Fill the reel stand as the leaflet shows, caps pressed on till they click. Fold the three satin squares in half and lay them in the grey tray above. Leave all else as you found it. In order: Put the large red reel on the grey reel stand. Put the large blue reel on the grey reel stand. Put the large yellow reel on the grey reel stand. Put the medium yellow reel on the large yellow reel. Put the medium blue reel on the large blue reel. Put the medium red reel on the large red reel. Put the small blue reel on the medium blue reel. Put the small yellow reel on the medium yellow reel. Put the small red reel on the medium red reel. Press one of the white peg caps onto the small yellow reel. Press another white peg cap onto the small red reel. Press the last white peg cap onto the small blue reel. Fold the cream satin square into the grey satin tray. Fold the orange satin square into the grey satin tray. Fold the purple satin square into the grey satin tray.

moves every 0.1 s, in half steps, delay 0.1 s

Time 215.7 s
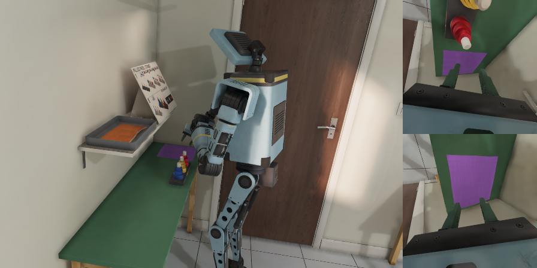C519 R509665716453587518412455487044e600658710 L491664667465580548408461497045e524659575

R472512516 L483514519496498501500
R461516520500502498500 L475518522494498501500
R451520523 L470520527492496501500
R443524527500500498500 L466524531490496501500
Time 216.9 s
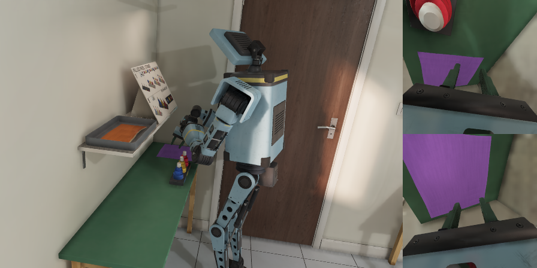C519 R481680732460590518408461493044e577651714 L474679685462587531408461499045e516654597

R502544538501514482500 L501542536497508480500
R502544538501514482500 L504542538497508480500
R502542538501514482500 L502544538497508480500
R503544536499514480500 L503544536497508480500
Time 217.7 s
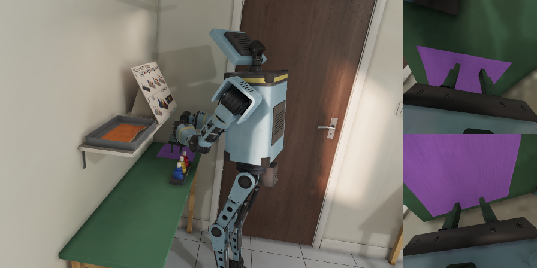C519 R482699747492597523401489511044e561641716 L475698700493596529401489511045e511645614

R499524510500502486500 L499526510498504488500
R501516506499502492500 L501518506499504492500
R503508504499502496500
hold
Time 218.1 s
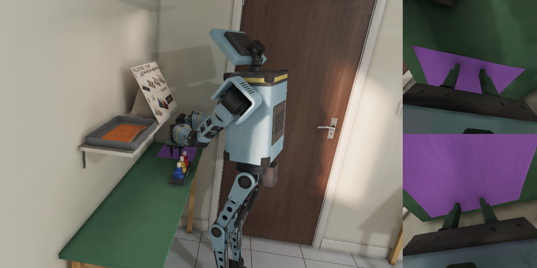C519 R482704749503597523401499514044e552634716 L475704702503596527401499515045e509641620

L500500500
hold
R498502500 L498502502
R499508504 L497508507
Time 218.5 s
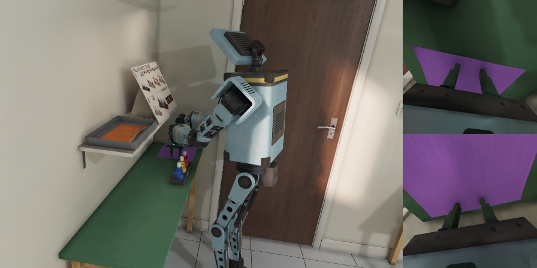C519 R482705749503597523401500515044e552634716 L475704702504596527401500515045e509640620

R497516507 L495514509
R499516504 L497512507
R498510502 L498508502
R500506502 L500508500
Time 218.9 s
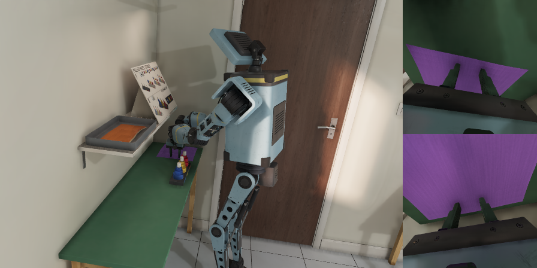C519 R481707750503597523401500515044e550632715 L474706704504596527401500515045e509638622

R500506500 L500508500500500498497
R500508500
R500510500
hold
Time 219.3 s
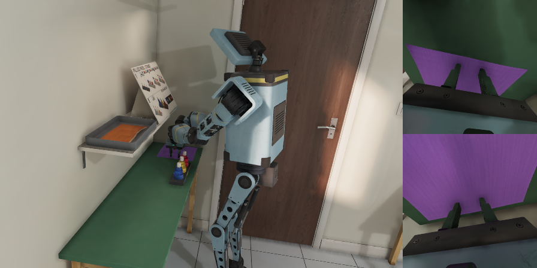C519 R481708750503597523401500515044e549631715 L474706704504596527401500515042e508638623

L502506500
R500508500
R500506500
L502506500500500500503
R500504500
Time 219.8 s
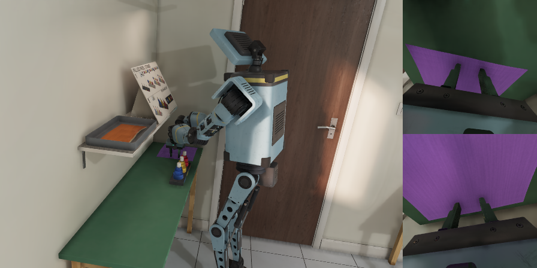C519 R481708750503597523401500515044e549631715 L474706704504596527401500515042e508638623

hold
L500506498500500498497
hold
hold
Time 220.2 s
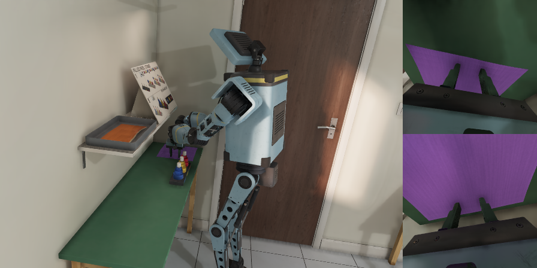C519 R481708750503597523401500515044e550632715 L474706704504596528401500515042e508638622

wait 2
R500506500
L502508498500500500503
R500508500
hold
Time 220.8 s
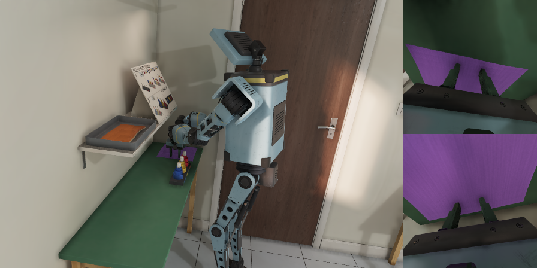C519 R481708750503597523401500515044e549631715 L474706704503596528401499515045e509639622

L500508498498500498497
L500510498498500498490
R500508500500500500495 L500510498498500500495
hold
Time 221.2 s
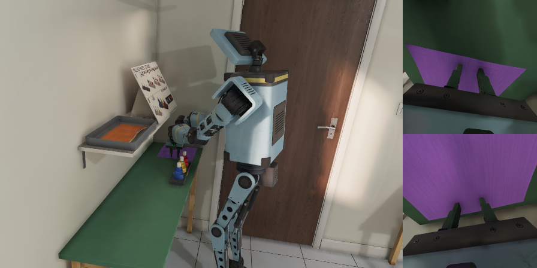C519 R481708750503597523401500515039e549631715 L474706704503596528401499515037e508638623

L502508498
R500506500 L502508498500500498500
R500506500498500500493 L502508498500500498495
hold
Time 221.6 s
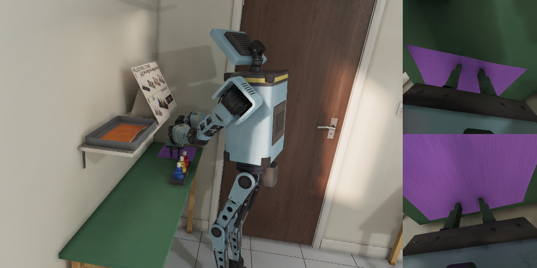C519 R481708750503597523401500515033e549631715 L474706704504596528401500515039e508638622

R502508502
hold
R502508502500500500495 L502508498500498498494
hold
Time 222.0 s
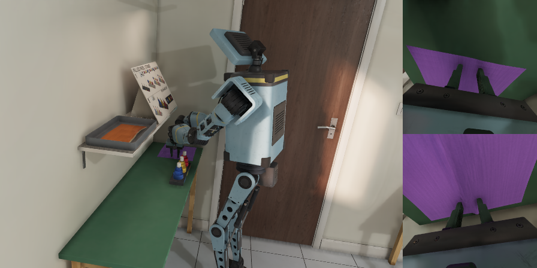C519 R481708750503597522401500515028e549631715 L474706704504596528401500515028e508638622

hold
L502510498
R502508502500500500493 L502510498498500500494
hold
hold
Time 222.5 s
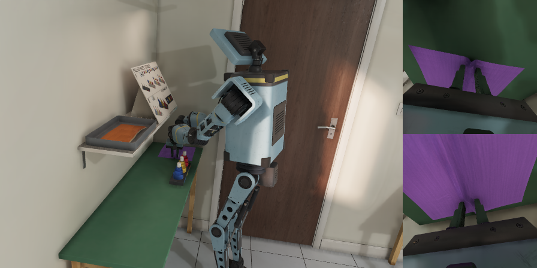C519 R481708750503597522401500514022e549631715 L474706704503596528401499514023e508638622

L504508497
R502508502500500500494 L504508497498500498493
hold
L504510497
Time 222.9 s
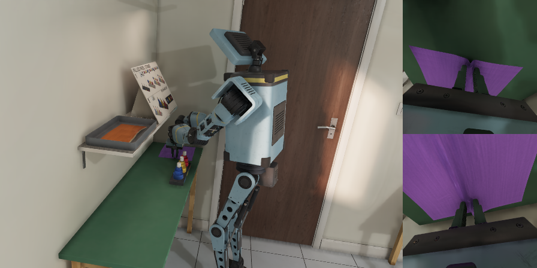C519 R481708750503597522401500514016e549631715 L474706704503596527401499514016e508638622

hold
R502508502500500500494 L504510497500502498494
L504508497
hold
hold
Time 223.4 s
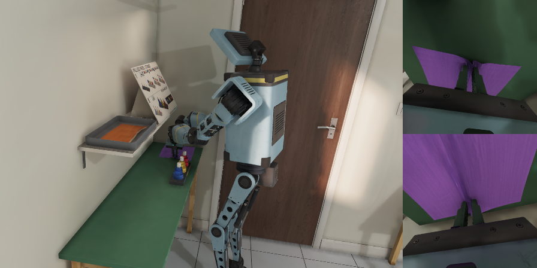C519 R481708750503597522401500514011e549631715 L474706704503596528401499515011e508638622

R502508502500500500497 L502510498498500498497
R502508502500500500497 L502510498498500498497
R502508502500500498497
L501510496
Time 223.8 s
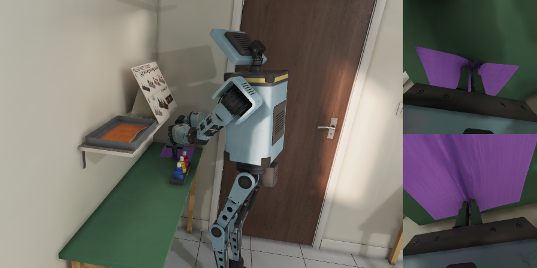C519 R481708750503597522401499514002e549631715 L474706704504596528401500515008e508638623

hold
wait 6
R502510502
hold
R502508502 L501510496
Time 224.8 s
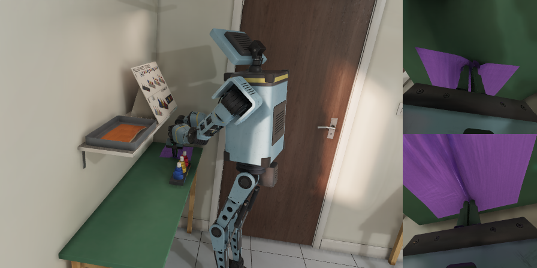C519 R481708750503598522401500514002e549631715 L474706704504596528401499515007e508638623

hold
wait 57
L498500500500500500500
hold
L498502500500500500495
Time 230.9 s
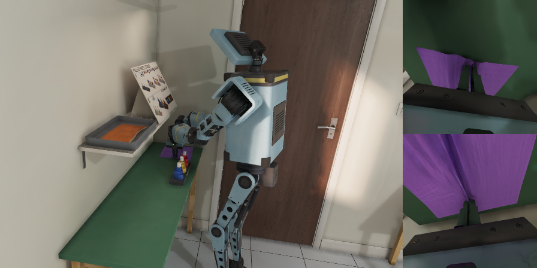C519 R481708750503597522401500514002e549631715 L474705704504596528401499515006e508638623

L500502500
hold
hold
L500502500500500500505
hold
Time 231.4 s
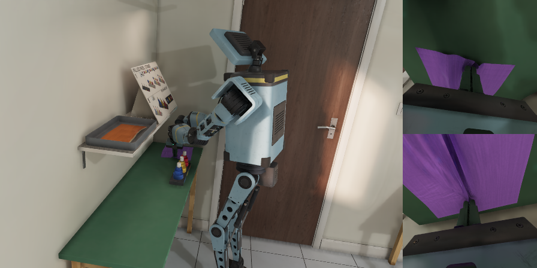C519 R481708750503598522401500514002e549631715 L474705704503596528401499515002e508638622

hold
L500502500498500498495
hold
L500502502500500500500
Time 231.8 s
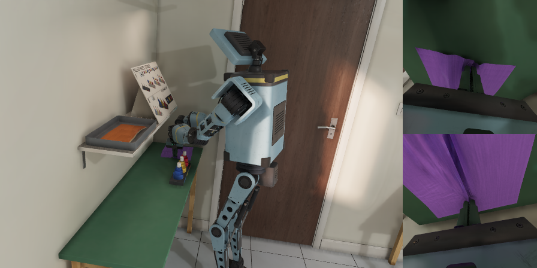C519 R481708750503598522401500514002e549631715 L474705704504596528401500515002e508638623

hold
hold
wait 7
L498504500
L498504500498500498500
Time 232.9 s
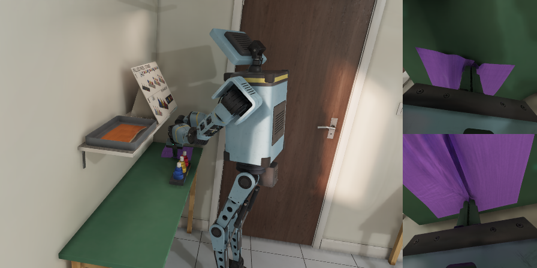C519 R481708750503598522401500514002e549631715 L474705704504596528401499515002e508638623

hold
hold
hold
hold
R504504501501500504500 L501504496501498504500
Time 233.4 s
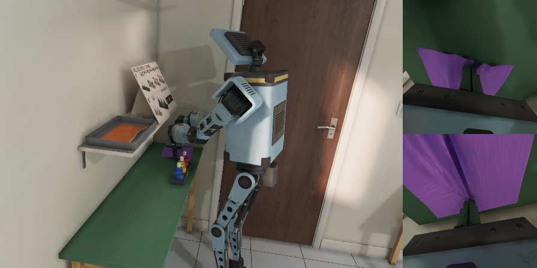C519 R481708750503597522401500514002e549631715 L474706704504596527401500515002e508637623

R504498499501500506500 L503500493501498506500
R502488500501498508500 L503492493501498510500
R502476498504496512500 L501482496502496512500
R502472498504496514500 L502476498502496514500
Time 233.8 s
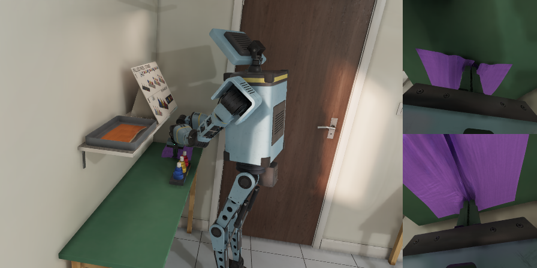C519 R481706750498597523401495513002e553635716 L474704704498596528401494513002e510641620

R504474497502498514500 L504476497500496514500
R501474496502498514500 L502478498500496512500
R501474496502498514500 L502478498502496512500
R501472494500498514500 L501474496502496514500
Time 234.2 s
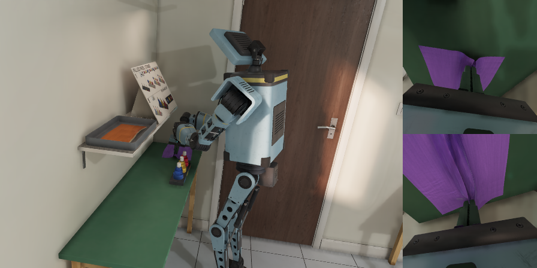C519 R481699749486596525402483511002e564643716 L474698703487595529402483509002e512645616

R503472493500498512500 L503472493502498514500
R503474493498498512500 L501472494502498514500
R503474493498498514500 L499476494502498512500
R503480493498500510500 L499480496501498510500
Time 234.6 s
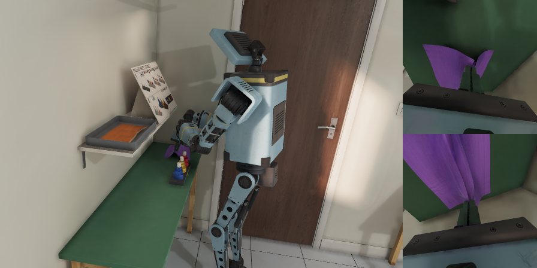C519 R482693748477594524404474510002e568646716 L475693702478593530404474507002e513647613

R501486496499500506500 L501484496501500508500
R500492498501500504500
hold
L500500500
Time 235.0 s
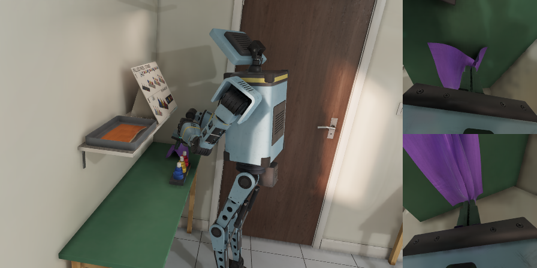C519 R482690747472593524405470510002e571648716 L475690701473591531405470507002e514648611

hold
hold
R502496498498500502500 L500496500500498502500
R502490498499500504500 L500490498501498504500
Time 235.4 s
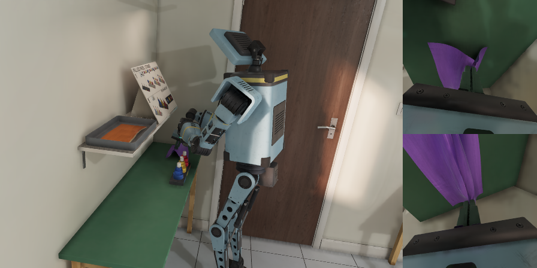C519 R482690747472593524405469510002e571648716 L475690701473591531405470507002e514648611

R501484496499500506500 L500484498501500508500
R503480493499500510500 L499480496501500510500
R503474491500500512500 L499472496501498510500
R503468491498498514500 L499466494502498512500
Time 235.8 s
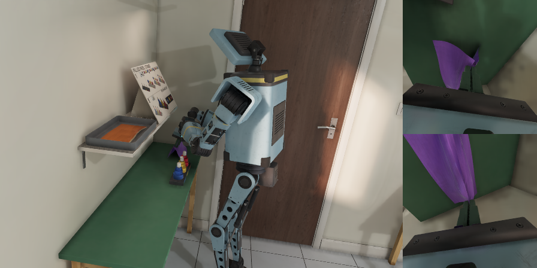C519 R483686746467591523407464510002e574649716 L475686700468589532407465506002e514648610

R503464491498498514500 L499462494502498514500
R505464491498500514500e523508503 L499462492502498516500
R506464489498500514500 L501462492502498516500
R506462489498500514500 L503462491500498514500
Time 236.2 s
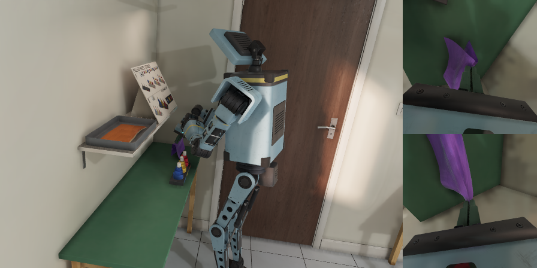C519 R483678744457587522412454510002e578651715 L475677699458585533411455503002e514649608

R508462487500502514500 L502462490500500512500
R510462484500502514500 L504462485502500512500
R513464480500502514500 L506462483502500514500
R513462480500502514500 L508462483500500514500
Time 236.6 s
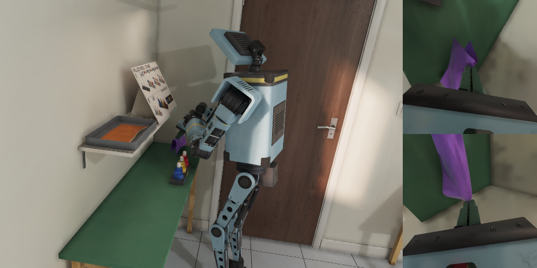C519 R485670741448582522417445511002e583653714 L475669696450580534416447502002e514650606

R513464480498504512500 L508462483500502512500
R513462480498504512500 L508462483500502512500
R515462480500502512500 L507462481500500512500
R515462480500502512500 L509462480500500512500
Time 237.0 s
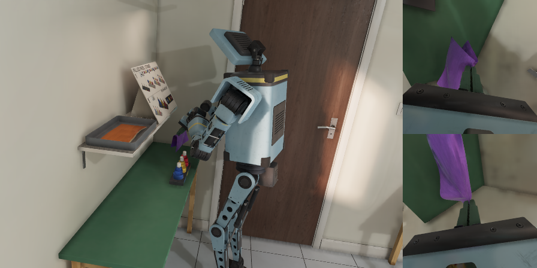C519 R488661736440577523423437513002e587655711 L477660692443575534421439503002e513651603

R515464482499504510500 L510464482499502510500
R515462482499504510500e511504494 L510464482499502510500
R517464479499504508500 L510462482499502510500
R517464481499502508500 L510462482499502508500
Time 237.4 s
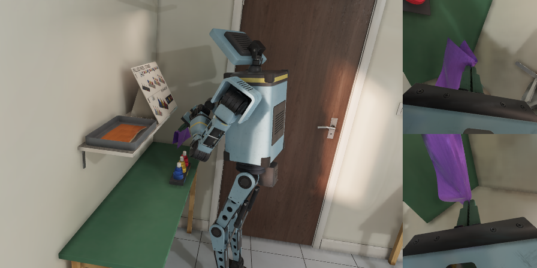C519 R492652732435572524430431515002e590657708 L480651688437570535427432504002e512651601

R517464481499502508500 L510464482499502506500
R517466481501504506500 L510466484499502506500
R514472484501504506500 L510472486499502506500
R512476486499502504500 L508476489501502506500
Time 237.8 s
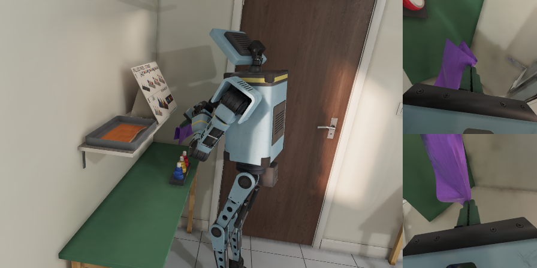C519 R496645728432568526434427517002e591658705 L482644684435567536430429506002e511650601

R509482491499502504500 L505482491
R505486493 L503486493500500502500
hold
hold
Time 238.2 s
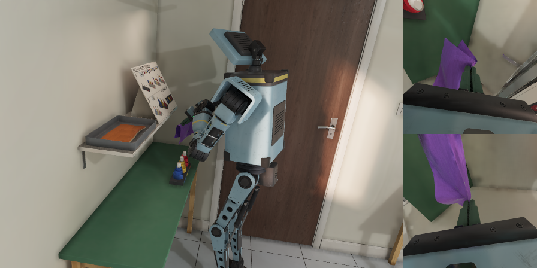C519 R497642726431567526435426518002e591658704 L483641682434565536432427506002e510650601

R500500500 L500500500
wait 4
L500498500
hold
hold
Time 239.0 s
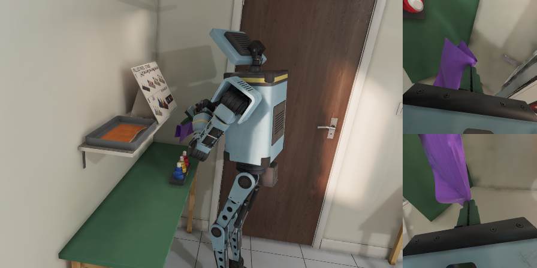C519 R497642726431567526435426518002e591658704 L483641682434565536432427506002e510650601

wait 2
B500501500
B499503502
B498507504
B497511506
B496514508
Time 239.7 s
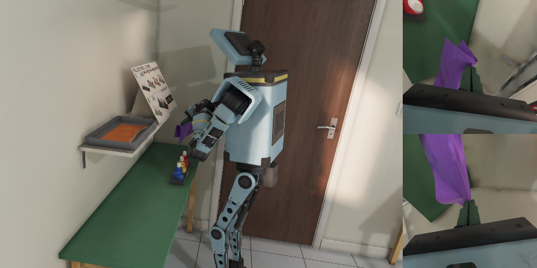C519 R496642724430567526435426517002e589658702 L482641680433565536431427505002e510650597

B494517510
B493521512
B492524514
B492526516
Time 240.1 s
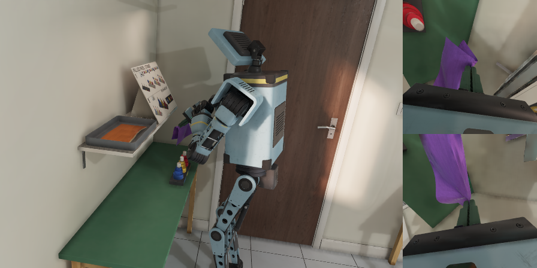C519 R492642714430567524435426515002e586658696 L479641671432565534431427503002e510650590

B491529517
B490531518
B489533519
B489535520
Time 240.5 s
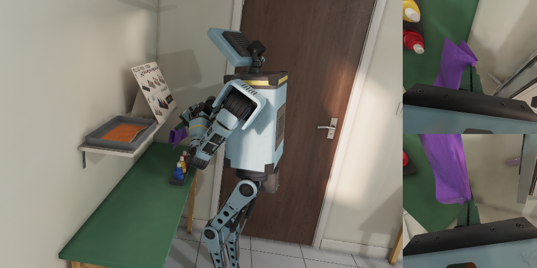C519 R486642697429567520434426512002e581658683 L475641653431566530431427500002e509650574

B489537521
B488537522
B488538522
B488539522
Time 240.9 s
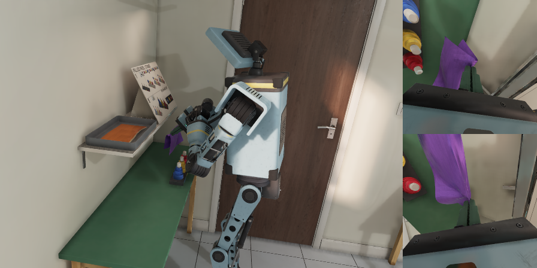C519 R478642675427567516433426508002e574658667 L471641630429565526431427495002e510650553

B487539522
B487538523
B488537522
B488537521
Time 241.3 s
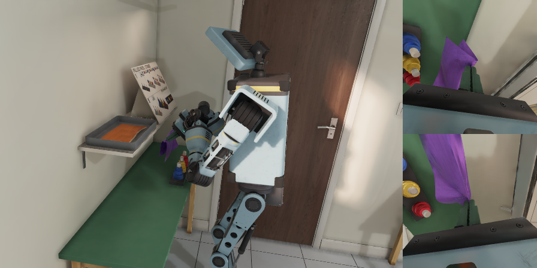C519 R472642651427567511433426503002e568658650 L468641605427565521432427491002e512650532

B489536521
B489534520
B490532519
B491529517
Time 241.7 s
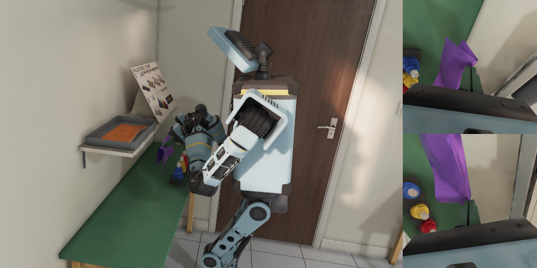C519 R468642628426567506433426499002e564658633 L466641582426565517433427487002e515650512

B491527516
B492525514
B493522513
B494519511
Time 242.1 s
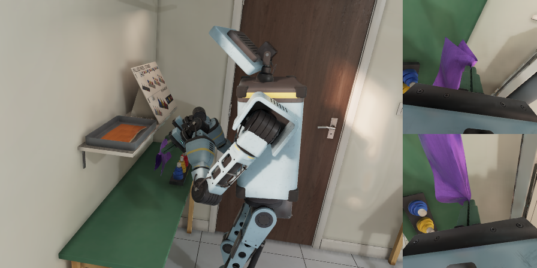C519 R466642610426567502433426496002e562658620 L467641565425565513433427483002e519650496

B495515509
B497512506
B498508505
B499505503
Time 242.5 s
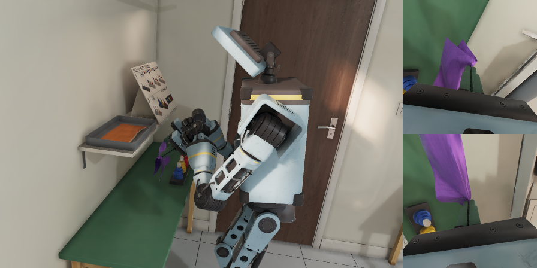C519 R465642599426567500433426494002e560658612 L467640554425565511434427481002e521650487

hold
hold
hold
hold
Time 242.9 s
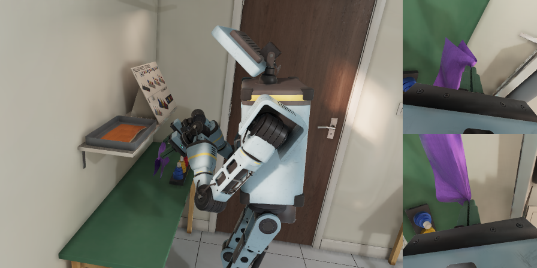C519 R465642598426567500433426493002e560658611 L467641553425565510434427481002e521650486

hold
hold
hold
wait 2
Le478488487
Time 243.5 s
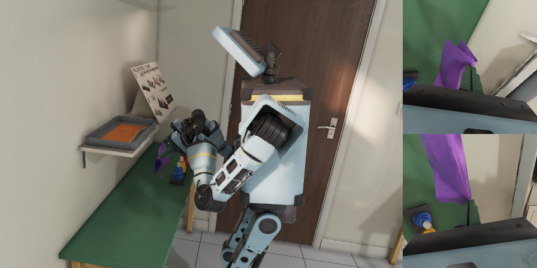C519 R465642598426567500433426494002e560658611 L467641553425565510434427481002e521650486

Le451472473
Le438462467
Le437456469
Le439452473
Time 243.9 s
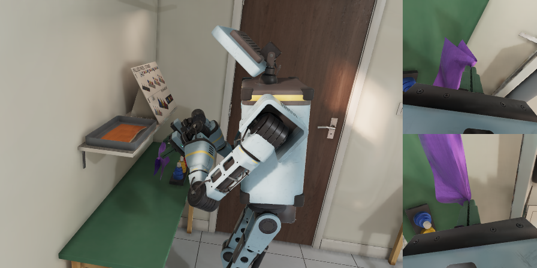C519 R465642598426567500433426493002e560658611 L467640553425565510434427481002e513645482

Le444448476
Le446446480
Le449444483
Le452442487
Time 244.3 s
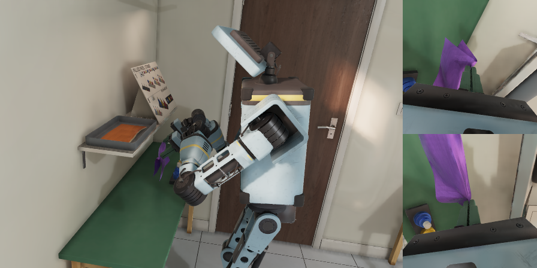C519 R465642598426567500433426493002e560658611 L467640553425565510434427481002e501634476

Le454436489
Le456434492
Le461432496
Le464432499
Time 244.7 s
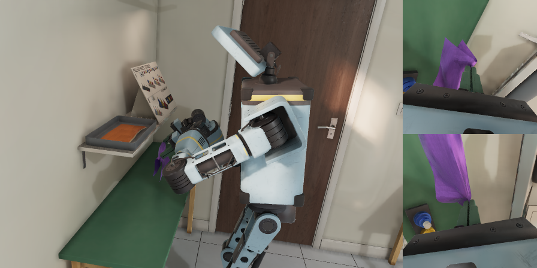C519 R465642598426567500433426493002e560658611 L467640553425565511434427481002e490621474

Le466428503
Le470428504
Le475424508
Le477424511
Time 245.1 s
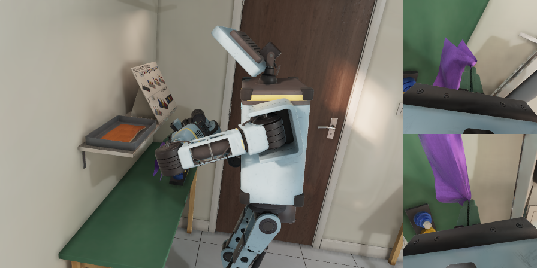C519 R465642598426567500433426493002e560658611 L467641553425565511434427481002e482601475

Le482422517
Re498498512 Le486434516
Re496492539 L500498500
Re493486564
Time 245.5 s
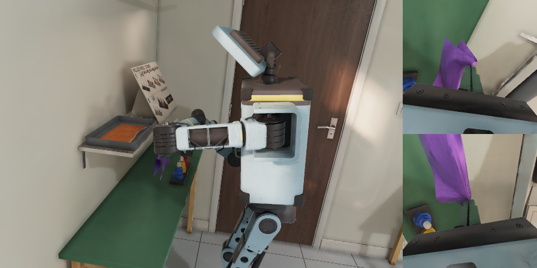C519 R465642598426567500433426494002e560658612 L467640553425565511434427481002e479589477

Re491480572
Re488478571 L500500500
Re486474569
Re486470567
